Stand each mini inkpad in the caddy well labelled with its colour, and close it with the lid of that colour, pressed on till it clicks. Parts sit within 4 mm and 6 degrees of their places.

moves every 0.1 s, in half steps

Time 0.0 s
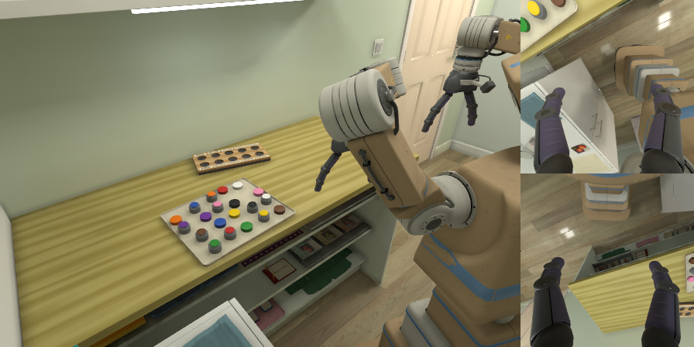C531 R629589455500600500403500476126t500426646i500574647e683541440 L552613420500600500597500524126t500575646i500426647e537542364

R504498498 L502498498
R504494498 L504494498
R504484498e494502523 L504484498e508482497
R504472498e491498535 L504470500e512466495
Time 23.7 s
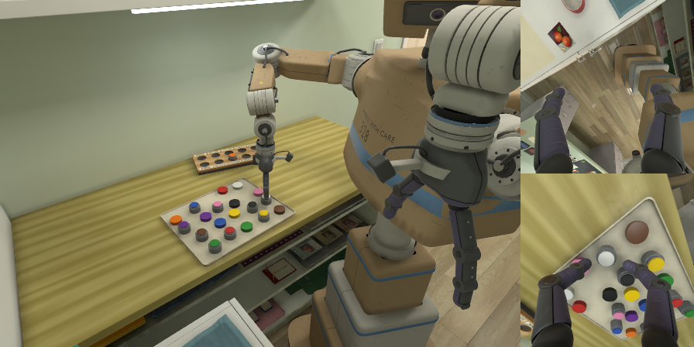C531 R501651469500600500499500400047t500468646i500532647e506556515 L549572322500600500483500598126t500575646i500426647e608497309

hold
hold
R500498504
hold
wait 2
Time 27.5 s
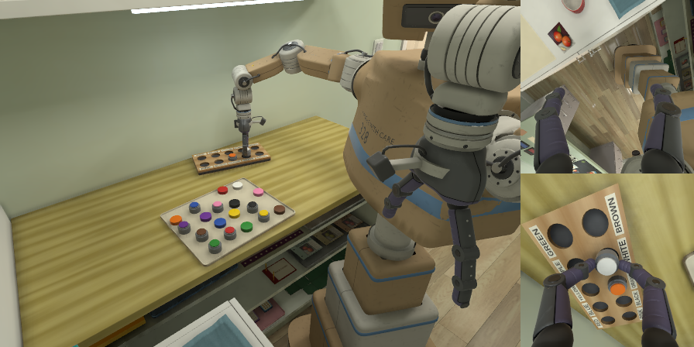C531 R481652546500600500499500400031t500475646i500523646e529559544 L549572322500600500483500598126t500575646i500426647e608498310

R502500498
hold
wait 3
R504496496
hold
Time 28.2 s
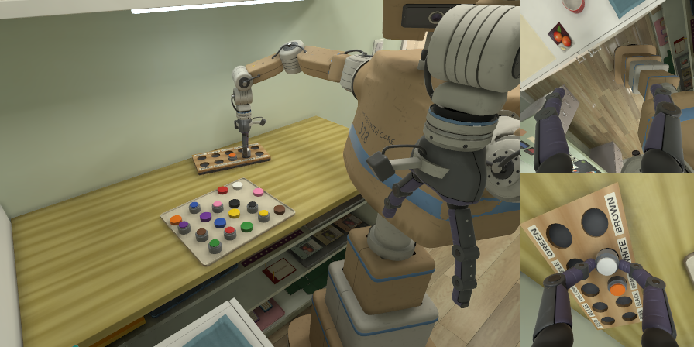C531 R481652546500600500499500400031t500475646i500523646e529559544 L549572322500600500483500598126t500575646i500426647e608498310

hold
hold
R502498498
R500502498t500514496i500481494
R502506498t500505499i500493499
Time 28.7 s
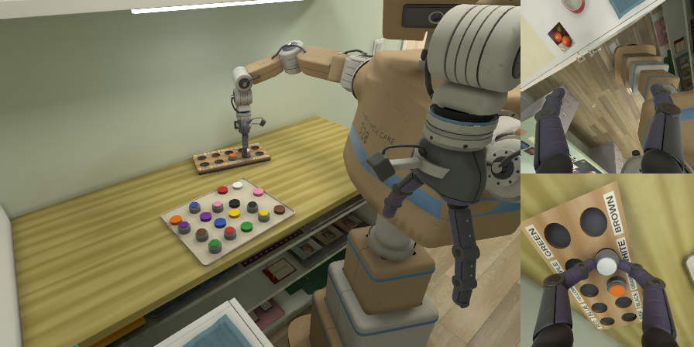C531 R480653546500600500499500400032t500475646i500523646e529559543 L549572322500600500483500598126t500575646i500426647e608498310

R504508498t500499500i500501500
R502506498t500497500i500503500
Rt500495500i500504500
R502498500
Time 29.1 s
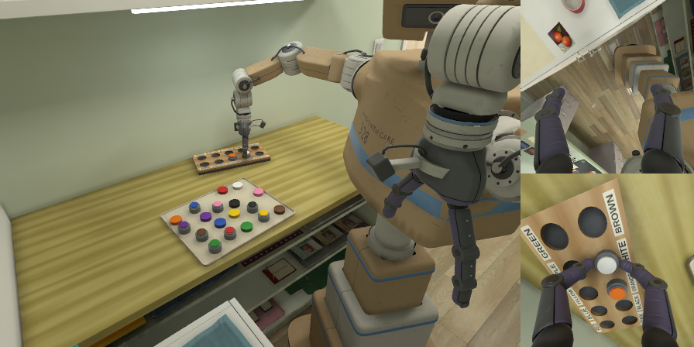C531 R480655546500600500499500400038t500472646i500526647e528560543 L549572322500600500483500598126t500575646i500426647e608498310

Rt500498500i500503500
Ri500503500
hold
Rt500498500i500503500
R504486498
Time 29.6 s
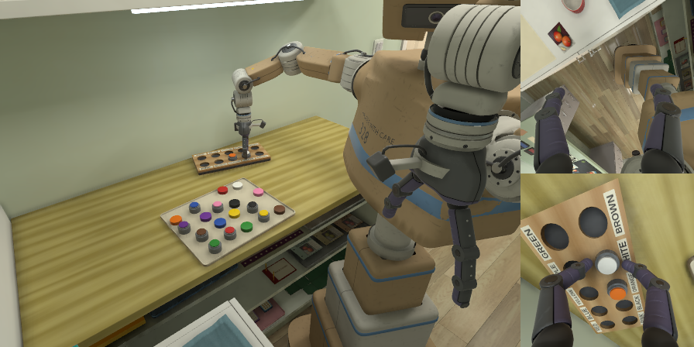C531 R480655546500600500499500400045t500469646i500531647e528560543 L549572322500600500483500598126t500575646i500426647e608498310

R504474496t500498500
R503458488
R504450476
R507450449500500502500
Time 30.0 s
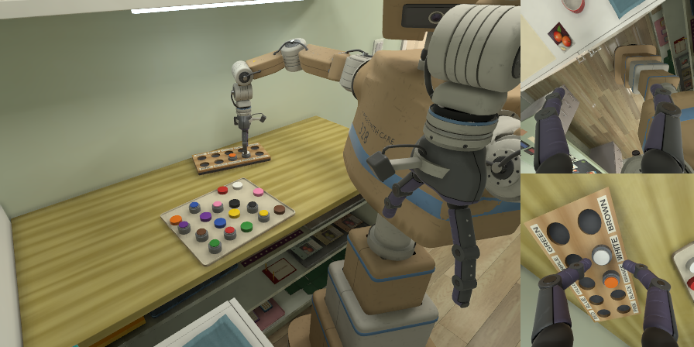C531 R481646542499600500499500400047t500468646i500531647e530557544 L549572322500600500483500598126t500575646i500426647e608498310

R511460423500500504500
R513470406501500506500e502486500
R512482400e487484491
R514490396498500504500
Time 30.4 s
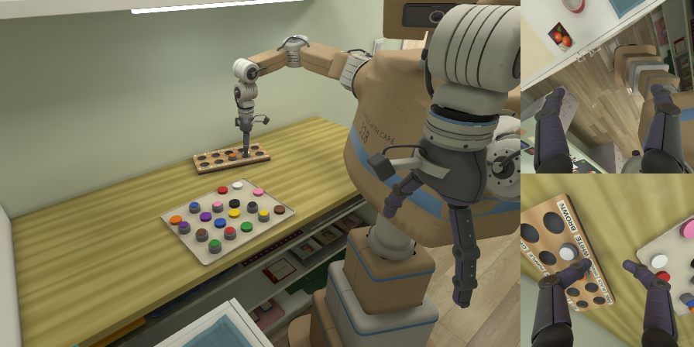C531 R483641522495600501499501400047t500468646i500532647e531554545 L549572322500600500483500598126t500575646i500426647e608497310

R514494396498500504500
R514496398498500504500
R514496398498500504500
R514496396499498506500
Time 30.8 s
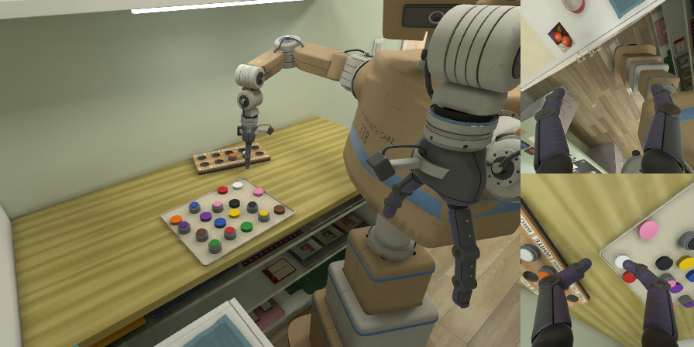C531 R485641500492600501499501400047t500468646i500532647e524553539 L549572322500600500483500598126t500575646i500426647e608497310

R514498398e449490447
R514500398498500504500e446488437
R512502398499500506500
R514508398499500506500
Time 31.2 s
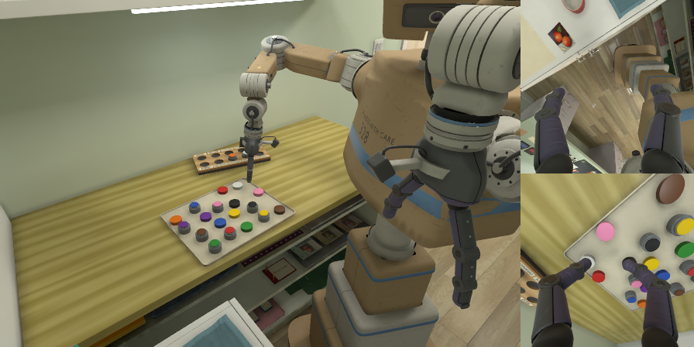C531 R487642478487599501499501400047t500468646i500532647e512551526 L549572322500600500483500598126t500575646i500426647e608497310

R515514402498500504500
R512520414498500504500
R509526431498500504500
R508528453498500504500
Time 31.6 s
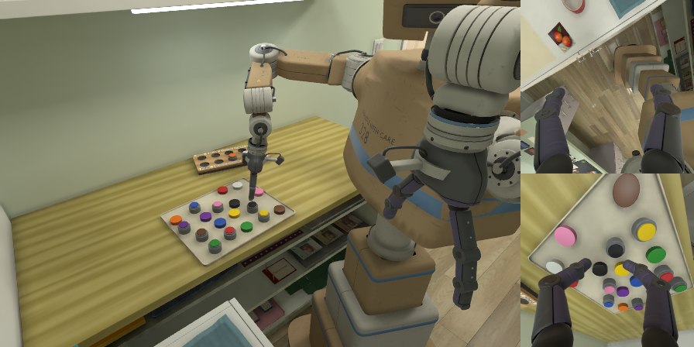C531 R489646462485599501499501400047t500468646i500532647e503555509 L549572322500600500483500598126t500575646i500426647e608497310

R506524475498500504500
R505516487
R504508496
R502502500
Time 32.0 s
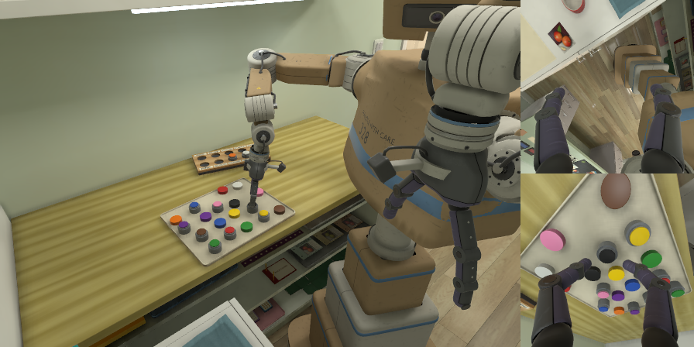C531 R490651458483599500499500400047t500468646i500532647e502558505 L549572322500600500483500598126t500575646i500426647e608497310

hold
hold
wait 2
R500498504
hold
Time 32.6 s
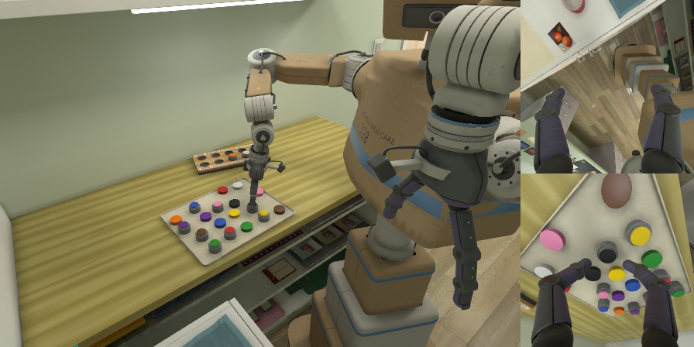C531 R489651458483599500499500400047t500468646i500532647e502558505 L549572322500600500483500598126t500575646i500426647e608498310

hold
R502498502
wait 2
R502516500
R504534500t500505500i500495500e497520492
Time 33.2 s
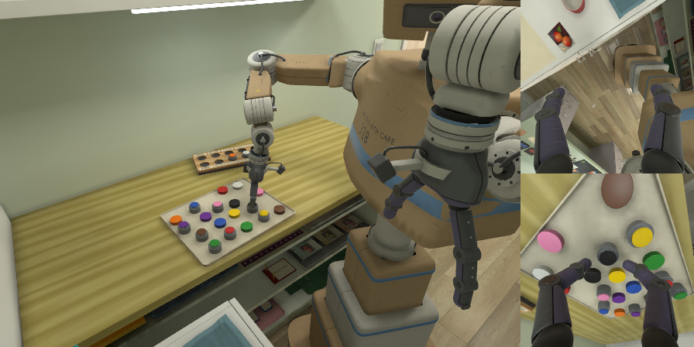C531 R489653458483599500499500400047t500468646i500532647e502559505 L549572322500600500483500598126t500575646i500426647e608497310

R504532502500500502500e497516494
R502520502i500495500
R502508500t500505500i500495500
Rt500505500i500495500
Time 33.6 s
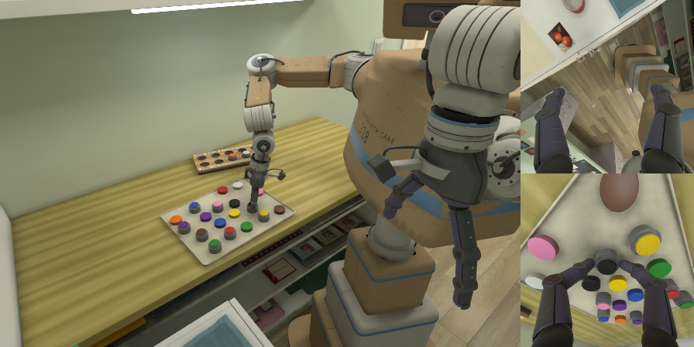C531 R489658458482598500499500400036t500474646i500526647e501562504 L549572322500600500483500598126t500575646i500426647e608497309

Ri500495500
R502496502t500503499i500494498
R502486502t500509497i500484495
R500474502t500516494i500475490
R499456508t500518494i500475490
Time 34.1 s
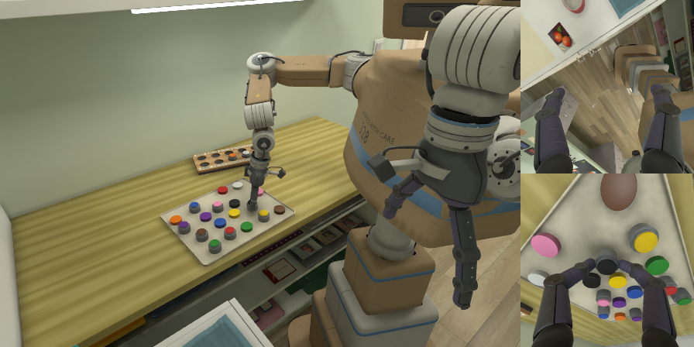C531 R489655459482598500499500400032t500475646i500524646e501560505 L549572322500600500483500598126t500575646i500426647e608497310

R494444521i500474490
R480444546t500518494
R467452572
R460466588
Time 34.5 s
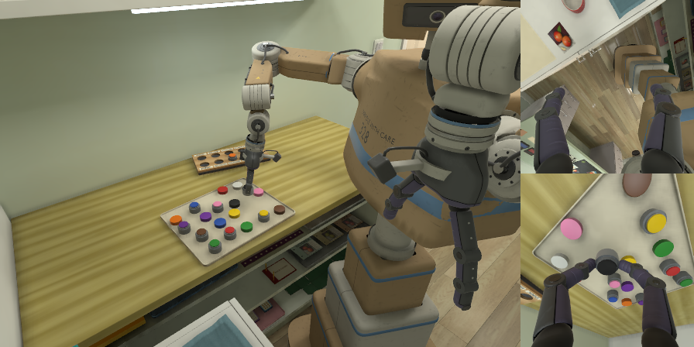C531 R486645465482598500499500400031t500476646i500524646e506553515 L549573322500600500483500598126t500575646i500426647e608497309

R457478597
R454486601e543496566
R454492601e539496554
R453496599e532498539
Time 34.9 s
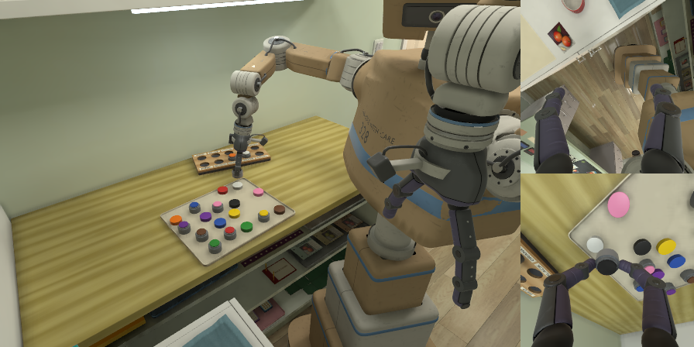C531 R475641489483598499499499400031t500476646i500524646e515552530 L549572322500600500483500598126t500575646i500426647e608497309

R453498599
R455496597
R455498599
R455502599
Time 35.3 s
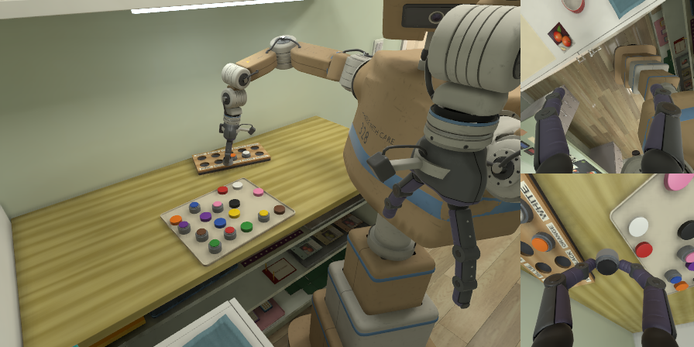C531 R466641508483599499499499400031t500476646i500524646e520553536 L549572322500600500483500598126t500575646i500426647e608498310

R457506595
R460512588
R465520574
R473526557
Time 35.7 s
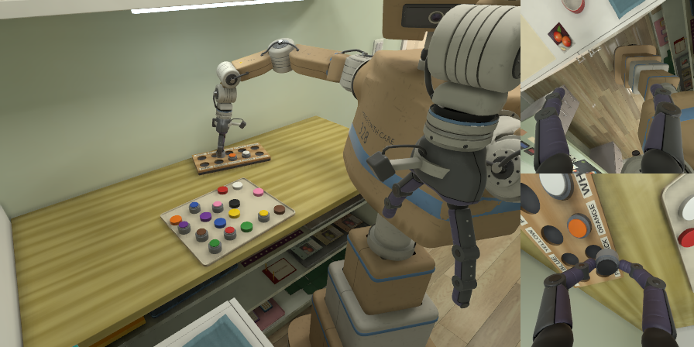C531 R456644529483599499499499400031t500476646i500524646e518556534 L549572322500600500483500598126t500575646i500426647e608498310

R482528538
R492528519
R499522506
R502514500
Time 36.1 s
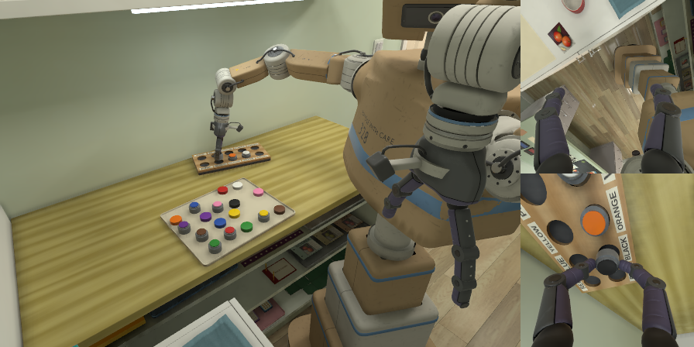C531 R453651536483598500499500400031t500476646i500524646e515560531 L549572322500600500483500598126t500575646i500426647e608498310

R502506498
hold
hold
hold
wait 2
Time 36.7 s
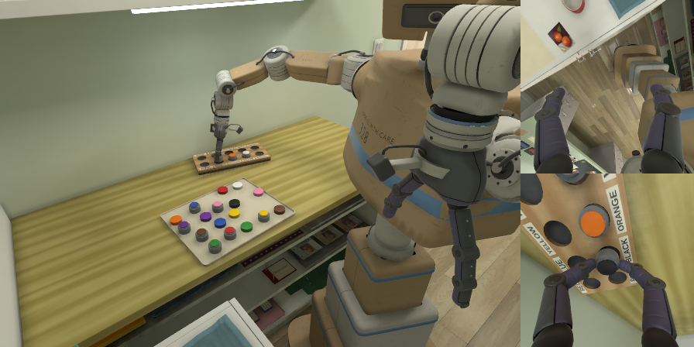C531 R452652536482598500499500400031t500476646i500524646e515561531 L549572322500600500483500598126t500575646i500426647e608498310

R504496496
hold
hold
R504496498
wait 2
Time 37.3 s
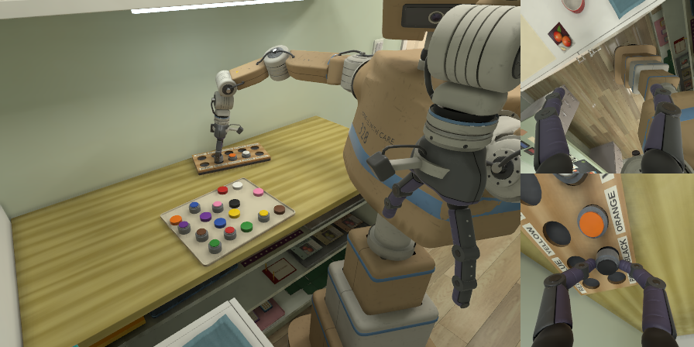C531 R453652536482598500499500400031t500476646i500524646e515561531 L549572322500600500483500598126t500575646i500426647e608498310

R502500498
R502504498t500514496i500481494
R502508498t500505499i500493499
R502508498t500499500i500501500
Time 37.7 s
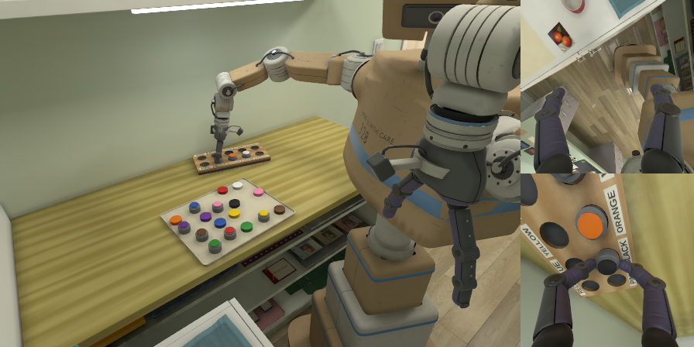C531 R453654536482598500499500400033t500475646i500525647e515562530 L549572322500600500483500598126t500575646i500426647e608498310

R502504498500500500500t500497500i500503500
R504500498t500495500i500504500
R504498498
Ri500503500
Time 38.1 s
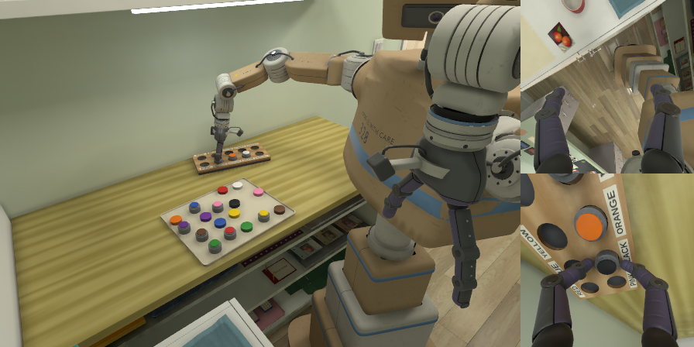C531 R453655536483598500499500400042t500470646i500529647e515563530 L549572322500600500483500598126t500575646i500426647e608498310

hold
Rt500499500
Rt500498500i500503500
R502486498
R502474498t500498500
R505460489
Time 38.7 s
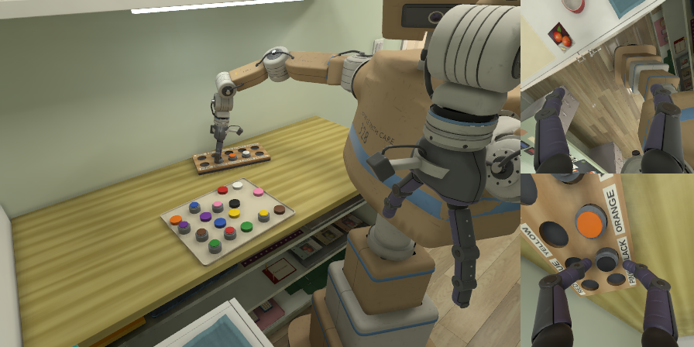C531 R452653536482598500499500400047t500468646i500532647e515561530 L549572322500600500483500598126t500575646i500426647e608498310

R506450475500500502500e507464509
R509450451500500504500e511466511
R513460424500500504500
R513470408500500504500
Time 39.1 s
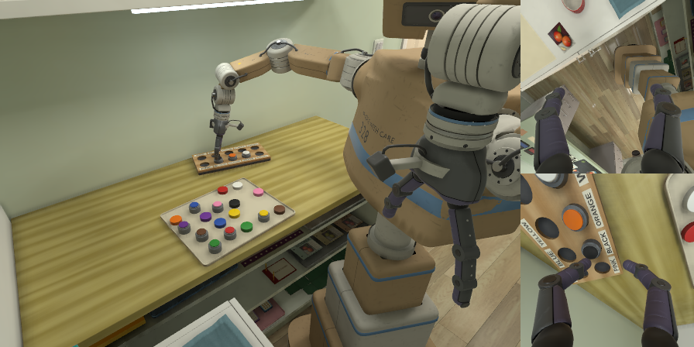C531 R454643525480598500499500400048t500467646i500532647e518555533 L549572322500600500482500598126t500575646i500426647e608497309

R513482402500500504500
R512488398499500506500
R514492398499500506500
R516496400499500506500e475492466
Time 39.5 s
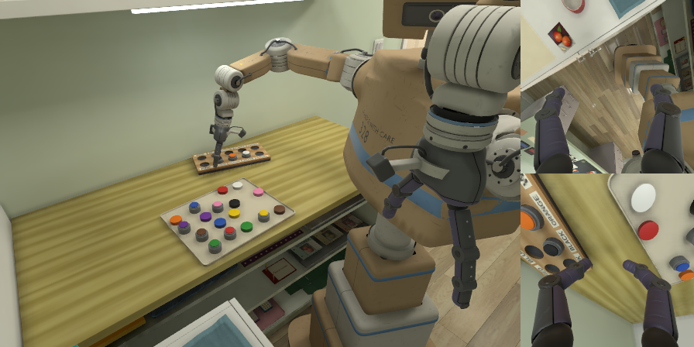C531 R455641507476597501499500400048t500467646i500532647e515554530 L549572322500600500483500598126t500575646i500426647e608497309

R514498398499500506500e470494459
R514498400498500504500e467502453
R514502400500500504500e464504443
R514508400501500506500e464504435
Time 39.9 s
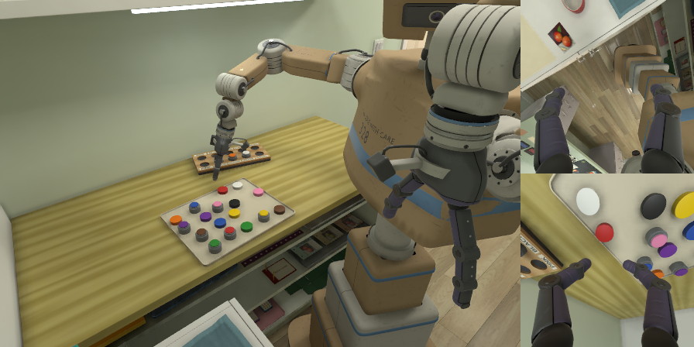C531 R458641485472596501499500400048t500467646i500532647e508554520 L549572322500600500483500598126t500575646i500426647e608497310

R513512402499500506500
R512520418499500506500
R512528435499498506500
R510528455
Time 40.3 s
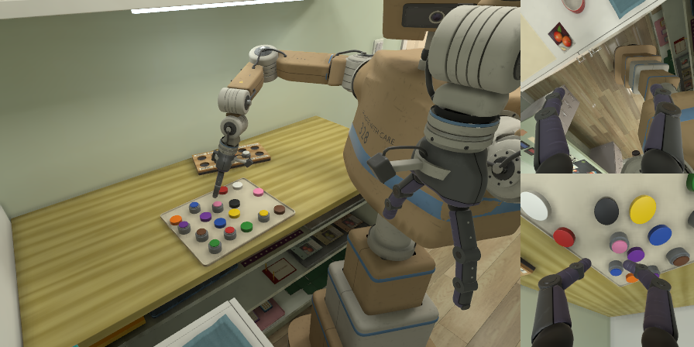C531 R460646464467595501499500400048t500467646i500532647e502557507 L549572322500600500483500598126t500575646i500426647e608497310

R505524473498500504500
R503516488
R504510496
R502502500
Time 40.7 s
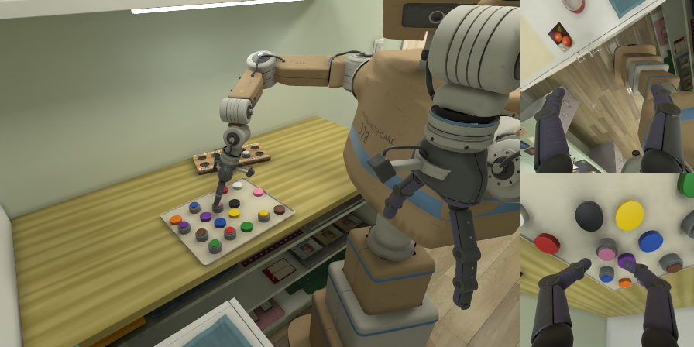C531 R461651460466594500499500400048t500467646i500532647e501560504 L549572322500600500483500598126t500575646i500426647e608497310

hold
hold
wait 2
R500498504
hold
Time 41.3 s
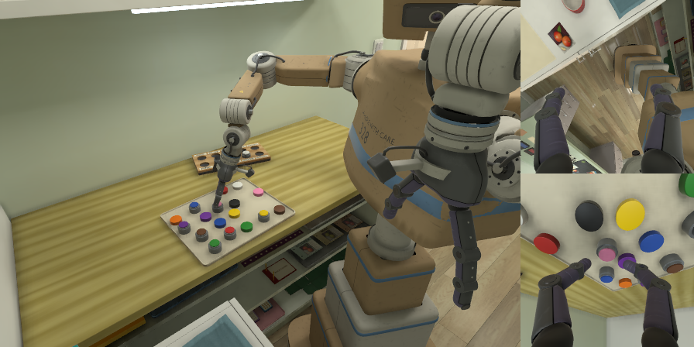C531 R460651460466594500499500400048t500467646i500532647e501560504 L549572322500600500483500598126t500575646i500426647e608497310

hold
hold
R502516502
R502534502t500505500i500495500
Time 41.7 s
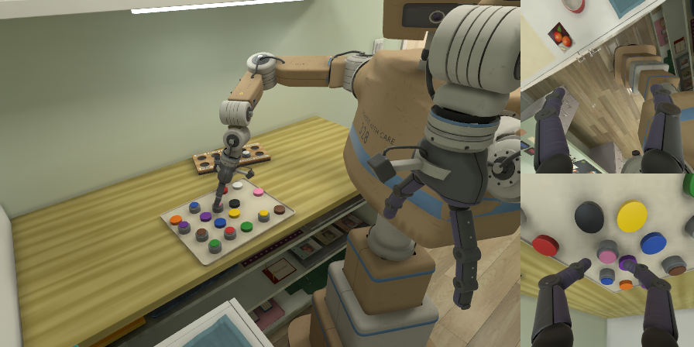C531 R461654460466594500499500400048t500468646i500532647e501561504 L549572322500600500483500598126t500575646i500426647e608497310

R502532502
R502518502t500505500i500495500
R502508502t500505500i500495500
Rt500505500i500495500
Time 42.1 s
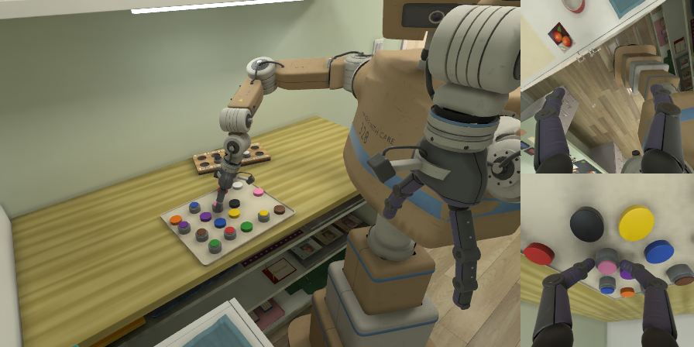C531 R460658460466594500499500400037t500473646i500527647e501564504 L549572322500600500483500598126t500575646i500426647e608497310

Rt500505500i500495500
R502496500t500503499i500494498
R502486500t500510497i500484495
R502474502t500516494i500475490
R499456510t500517493i500475490
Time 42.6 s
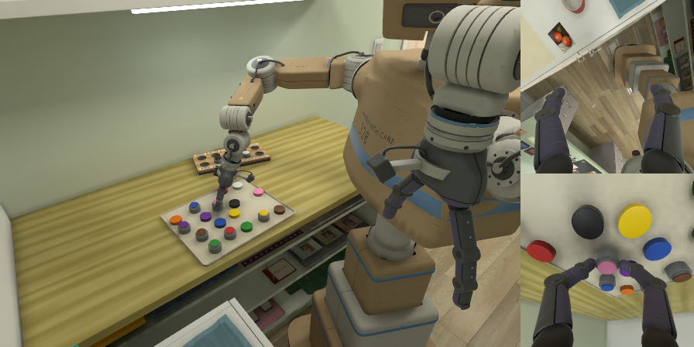C531 R460655460466594500499500400032t500475646i500524646e501563504 L549572322500600500483500598126t500575646i500426647e608497310

R496444522t500518493i500474490e506462518
R487444550t500518494e509460535
R479450576502500500500
R473464591t500517494
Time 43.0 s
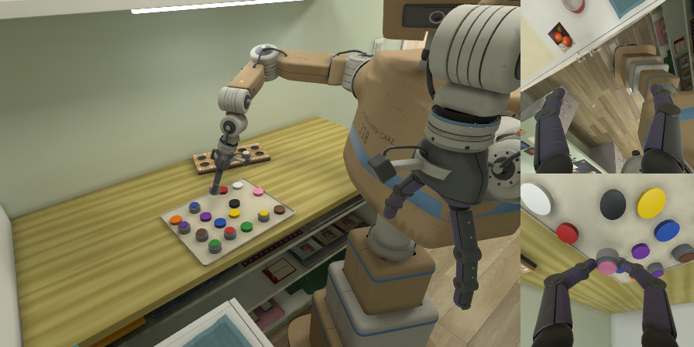C531 R458644470466594500499500400032t500476645i500524646e504555513 L549572322500600500483500598126t500575646i500426647e608497310

R470476603
R468486606
R470494605
R470496603
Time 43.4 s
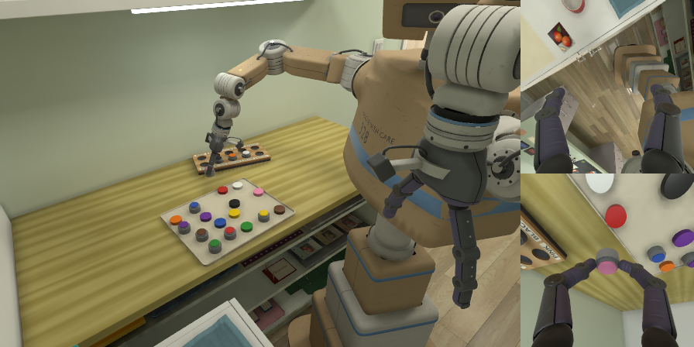C531 R451641493466594500499500400032t500476645i500524646e512555526 L549572322500600500483500598126t500575646i500426647e608497310

R468498606e521500528
R470502603e516500521
R472506601
R473512595
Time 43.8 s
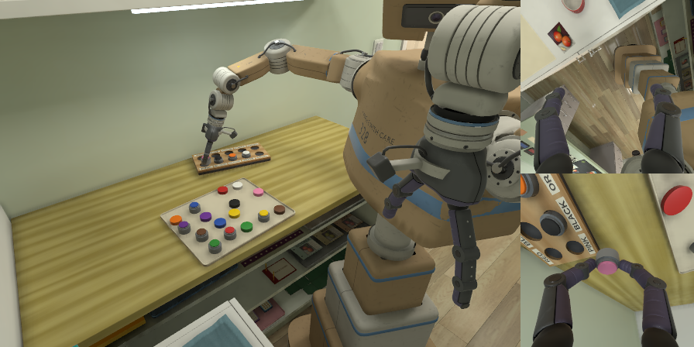C531 R444642515466594500499500400032t500476645i500524646e516556531 L549572322500600500483500598126t500575646i500426647e608498310

R476518585
R482524562
R490528539
R496528520
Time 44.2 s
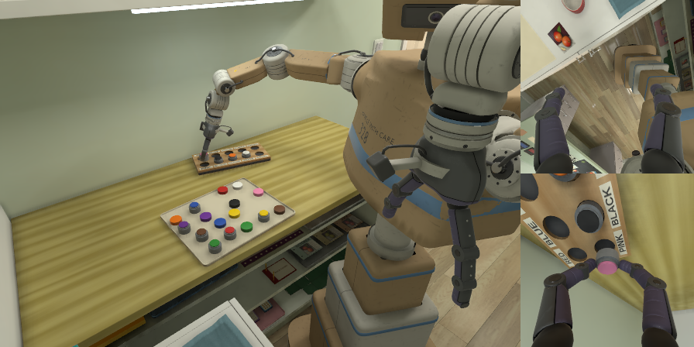C531 R439647529466594500499500400032t500476645i500524646e514560529 L549572322500600500483500598126t500575646i500426647e608498310

R501522506
R502514500
R502504498
hold
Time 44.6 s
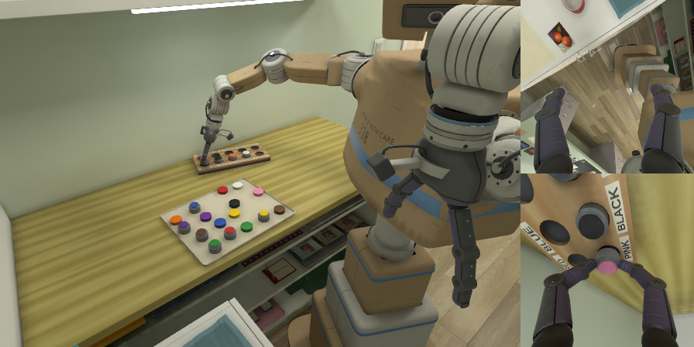C531 R439652531466594500499500400032t500476645i500524646e513563528 L549572322500600500483500598126t500575646i500426647e608498310

hold
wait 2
R504496498
R504496496
hold
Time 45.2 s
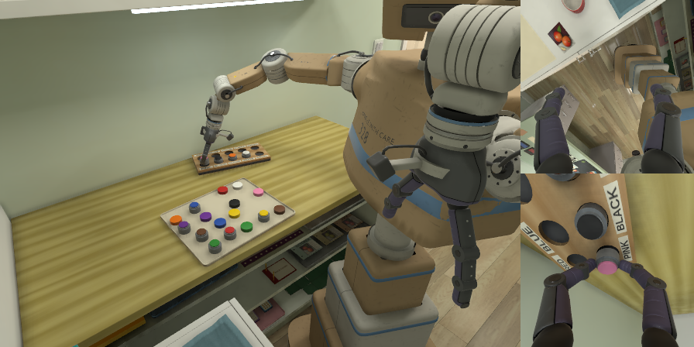C531 R439652531466594501499500400032t500476645i500524646e514563528 L549572322500600500483500598126t500575646i500426647e608498310

hold
R502500498
R502504500t500513496i500480494
R502508500t500505499i500493499
R502508500t500499500i500501500
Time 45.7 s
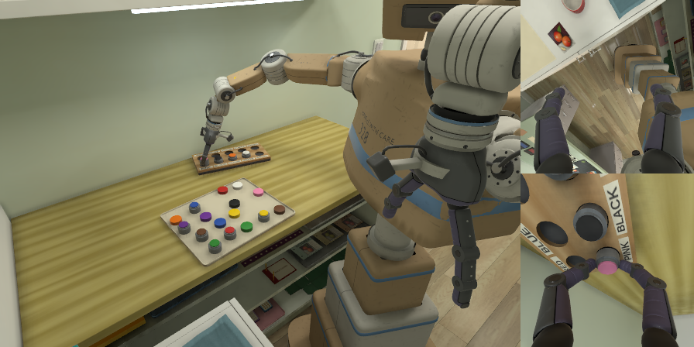C531 R439654531466594501499500400032t500476646i500525646e513564528 L549572322500600500483500598126t500575646i500426647e608498310

R502506498t500497500i500503500
Rt500496500i500504500
hold
R504496500t500497500
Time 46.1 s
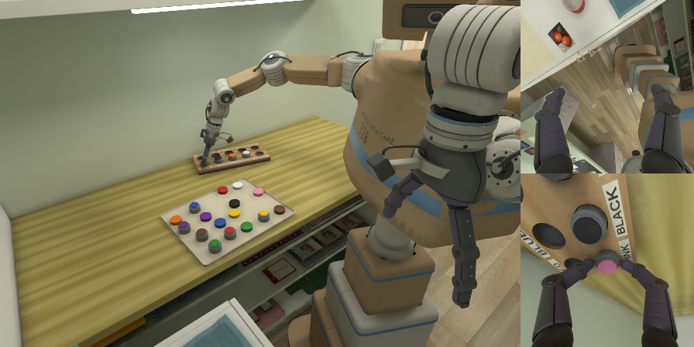C531 R439655531466594501499500400040t500472646i500529647e513565527 L549572322500600500483500598126t500575646i500426647e608498310

hold
Ri500501500
R502494498t500497500i500503500
R502486498
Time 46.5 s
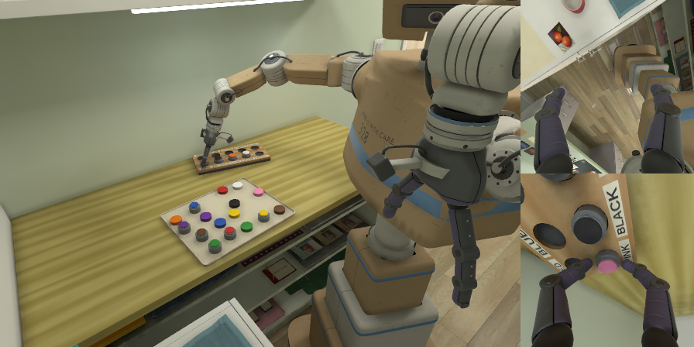C531 R439655531466594501499500400045t500469646i500530647e513565528 L549572322500600500483500598126t500575646i500426647e608498310

R504474498
R505458487500502500500
R505446471
R505450443500506500500
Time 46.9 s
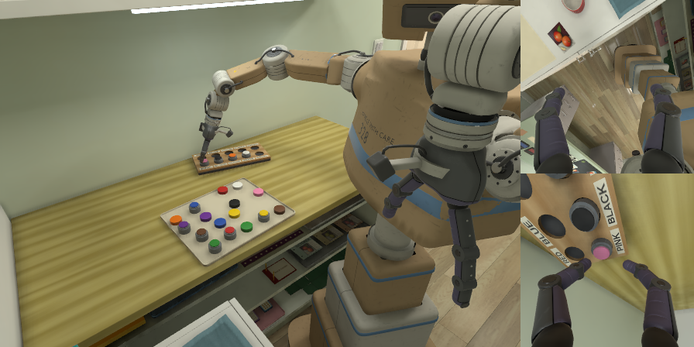C531 R439646526466594501498500400048t500468646i500532647e514560529 L549572322500600500483500598126t500575646i500426647e608498310

R506460415500508500500e488472483
R506472399500508500500
R508482395500510498500
R507490391500510498500
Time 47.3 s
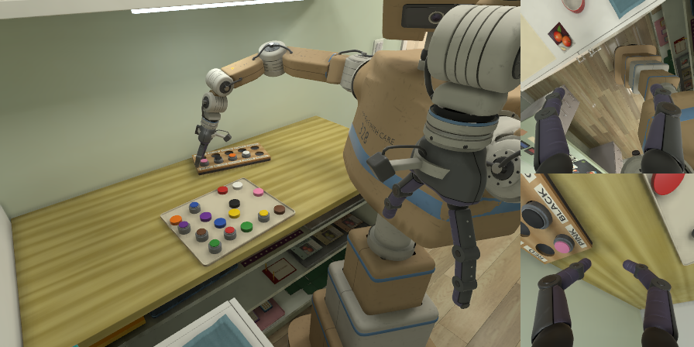C531 R440641505466594504490500400048t500467646i500532647e511556524 L549572322500600500483500598126t500575646i500426647e608498310

R507494391500510500500
R507496389500510500500
R508500393500510500500e466500423
R507506391498510500500
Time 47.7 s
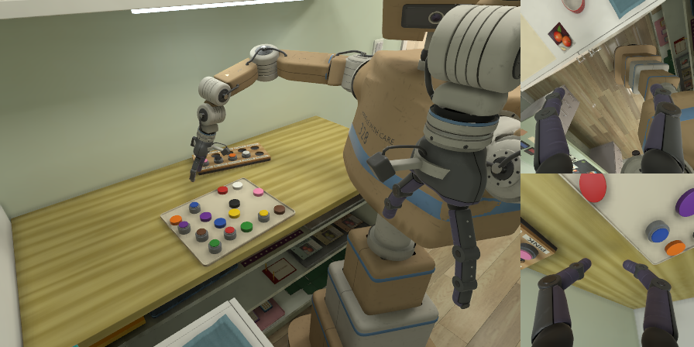C531 R440641481466594506483500401048t500467646i500532647e503556511 L549572322500600500483500598126t500575646i500426647e608498310

R506512397498510500500
R507520411500510500500
R507526425500510500500
R505528451500508500500
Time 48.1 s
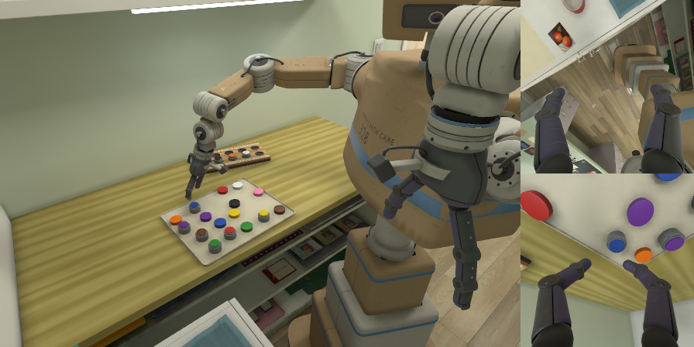C531 R441646464467594509476500403048t500467646i500532647e499560493 L549572322500600500483500598126t500575646i500426647e608498310

R503526472500506500500
R503518486
R502508496
hold
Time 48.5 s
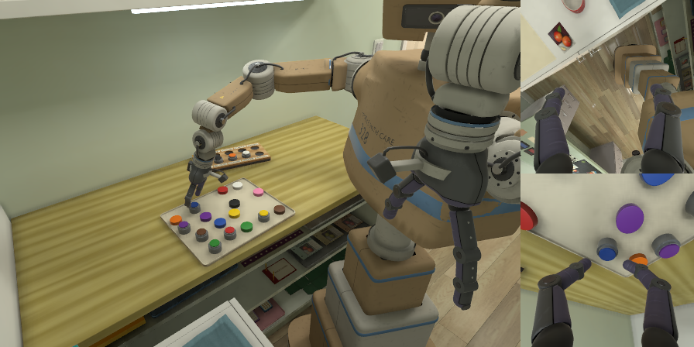C531 R441650459467594510473500404048t500467646i500532647e499563488 L549572322500600500483500598126t500575646i500426647e608498310

hold
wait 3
R502498504
hold
R502500504
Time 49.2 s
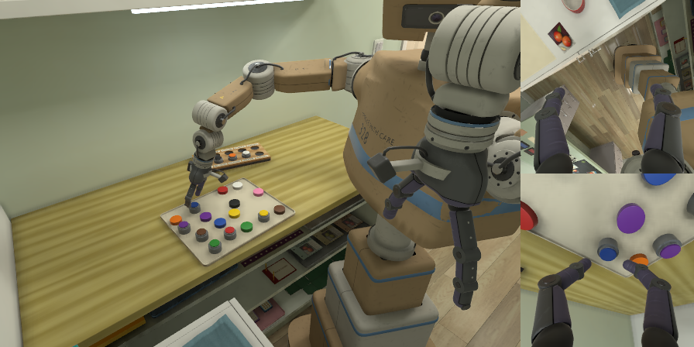C531 R441651460467594509473500404048t500467646i500532647e499563488 L549572322500600500483500598126t500575646i500426647e608498310

hold
hold
R504516502
R504534500t500505500i500495500
